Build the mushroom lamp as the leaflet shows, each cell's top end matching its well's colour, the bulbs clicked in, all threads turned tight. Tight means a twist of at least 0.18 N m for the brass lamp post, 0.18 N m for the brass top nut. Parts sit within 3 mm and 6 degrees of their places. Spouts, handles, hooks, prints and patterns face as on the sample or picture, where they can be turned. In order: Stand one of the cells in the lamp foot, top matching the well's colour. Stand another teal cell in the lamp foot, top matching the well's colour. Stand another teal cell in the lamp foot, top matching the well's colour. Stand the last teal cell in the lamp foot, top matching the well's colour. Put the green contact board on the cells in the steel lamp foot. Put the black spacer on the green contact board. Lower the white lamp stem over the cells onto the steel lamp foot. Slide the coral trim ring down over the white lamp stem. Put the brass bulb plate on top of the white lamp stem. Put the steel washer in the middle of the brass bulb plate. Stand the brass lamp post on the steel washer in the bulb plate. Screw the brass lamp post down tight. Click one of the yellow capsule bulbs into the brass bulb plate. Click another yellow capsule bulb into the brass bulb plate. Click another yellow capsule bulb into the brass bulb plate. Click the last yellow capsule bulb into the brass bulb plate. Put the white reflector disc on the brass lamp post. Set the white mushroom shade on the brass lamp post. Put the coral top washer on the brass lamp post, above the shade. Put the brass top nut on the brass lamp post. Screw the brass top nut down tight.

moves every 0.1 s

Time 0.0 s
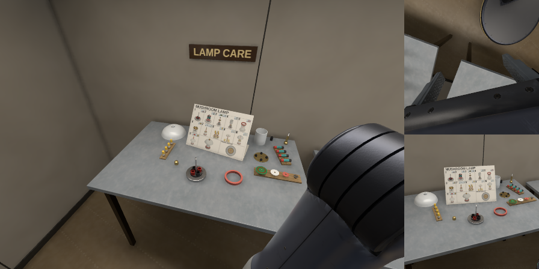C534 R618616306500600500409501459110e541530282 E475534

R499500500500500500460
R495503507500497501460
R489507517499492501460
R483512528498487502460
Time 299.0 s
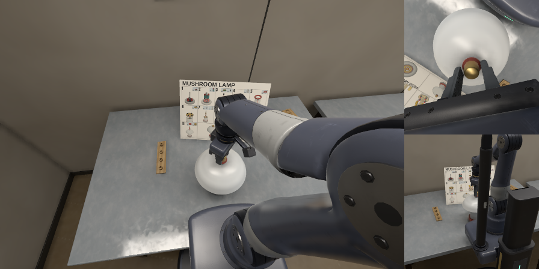C552 R516631330499600500451500413035e535523263 E493553

R501499500500443500500
R501500500500443500500
R500500500500443500500
R500500500501443500500
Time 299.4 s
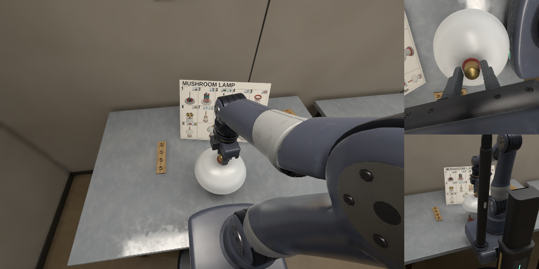C552 R516631330500600500533500406035e535523263 E493553

R501500500501447500500
R501500500500468500500
R500500500500488500500
R500500500500498500500
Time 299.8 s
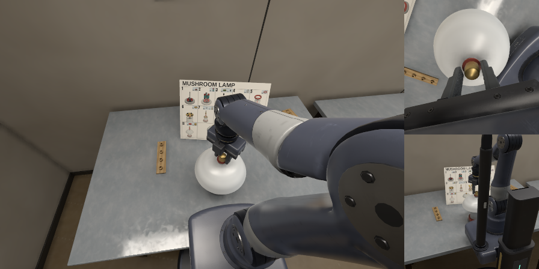C552 R516631330500600501575500434035e535523263 E493553

hold
R501499500500500500465
hold
hold
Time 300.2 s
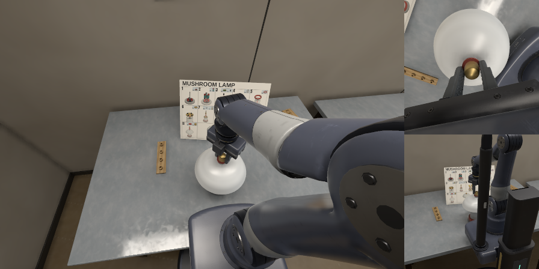C552 R516631330500600500575500434027e535523263 E493553

hold
R500500500500504500500
R500500501500524500500
R500500501500545500500
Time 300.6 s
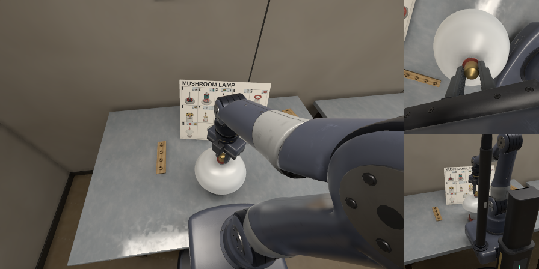C552 R516631330500600500564500424026e535523263 E493553

R500500501500555500500
R500500501500556500500
R501500501500558500500
R501500501500557500500
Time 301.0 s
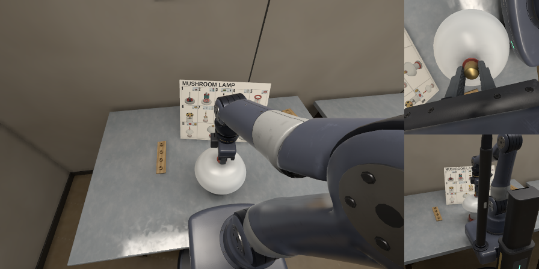C552 R516631330500600500487500401026e535523263 E493553

R501500501500557500500
R501500501500557500500
R501500501500558500500
R501500501500558500500
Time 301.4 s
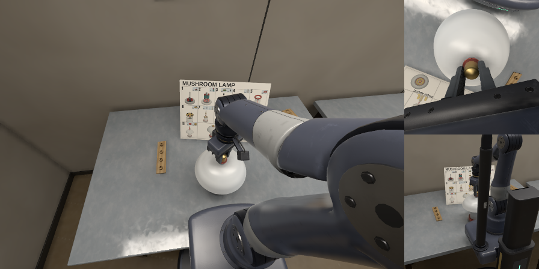C552 R516631330500600500417500444026e535523263 E493553

R501500501500557500500
R501500500500557500500
R501500500500556500500
R501500500500557500500
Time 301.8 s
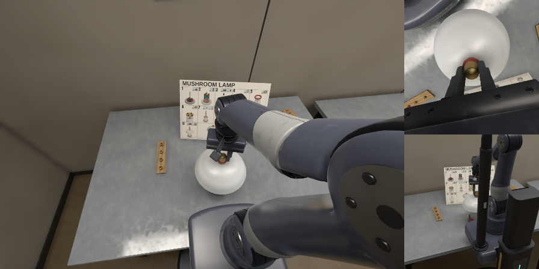C552 R516631330500600500403499526026e535523263 E493553

R501500500500557500500
R501500500500557500500
R501500500500557500500
R501500500500556500500
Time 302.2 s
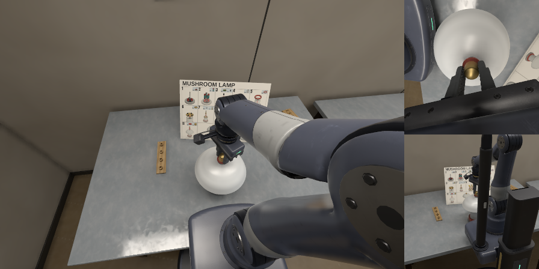C552 R516631330500600501456499590026e535523263 E493553

R501500500499557500500
R501500500499557500500
R501500500500556500500
R501500500500557500500
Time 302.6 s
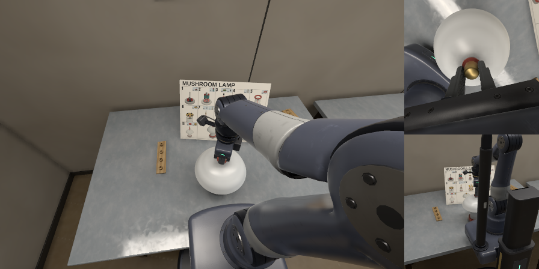C552 R516631330499600501537500593026e535523263 E493553

R501500500499558500500
R500500500499553500500
R500500500500533500500
hold
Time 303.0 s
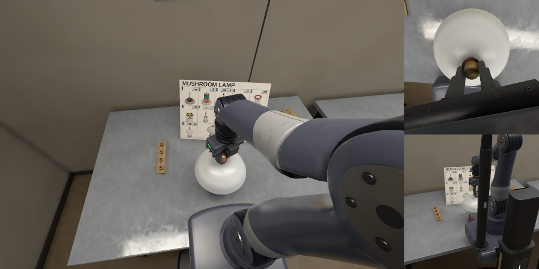C552 R516631330500600501589500546026e535523263 E493553

R500500500500502500500
hold
hold
R500500500500500500510
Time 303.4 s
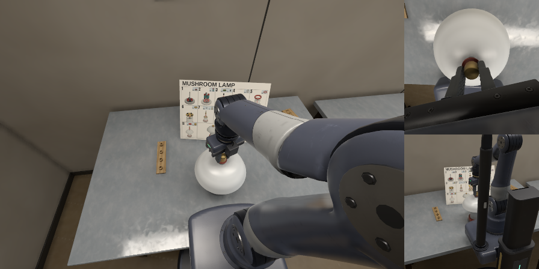C552 R516631330500600501590500544026e535523263 E493553

R500500500500500500509
hold
R501500500
R501500500500496500500
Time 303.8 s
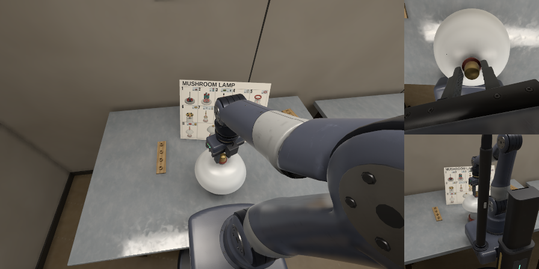C552 R516631330500600501589500545035e535523263 E493553

R501500500500476500500
R501500500500455500500
R500500500500445500500
R500500500500443500500
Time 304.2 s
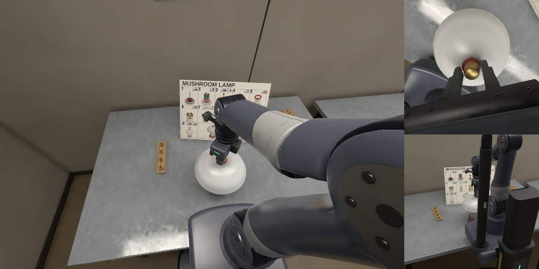C552 R516631330500600501544500590035e535523263 E493553

R501500500500443500500
R501500500500443500500
R500500500500443500500
R500499500500444500500
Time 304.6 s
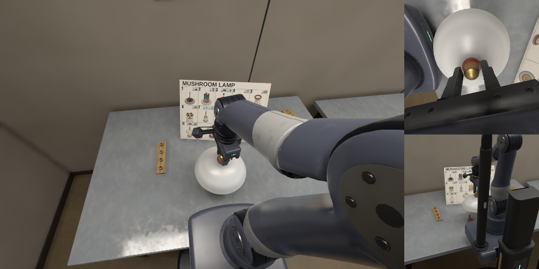C552 R516631330500600501461499592035e535523263 E493553

R501499500500443500500
R501500500500444500500
R500500500499444500500
R500500500499443500500
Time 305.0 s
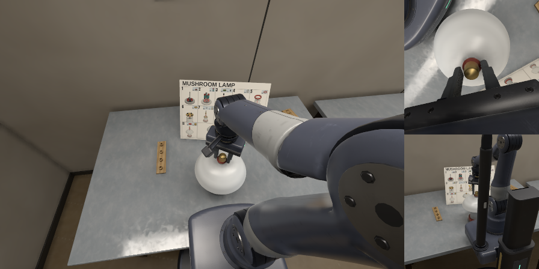C552 R516631330500600500406500533035e535523263 E493553

R501500500500443500500
R501500500500442501500
R500500500500443500500
R500500500500442500500
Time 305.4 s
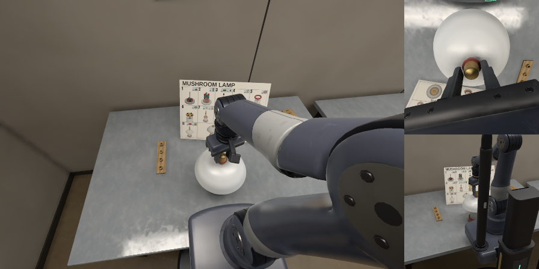C552 R516631330500600500413500450035e535523263 E493553

R501500500500443500500
R501500500500443500500
R500500500500443500500
R500499500500443500500
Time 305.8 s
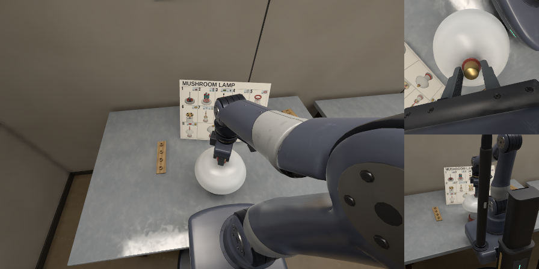C552 R516631329500600500481500402035e535523263 E493553

R501499500500444500500
R501500500500444501500
R501500500500444501500
R500500500500446500500
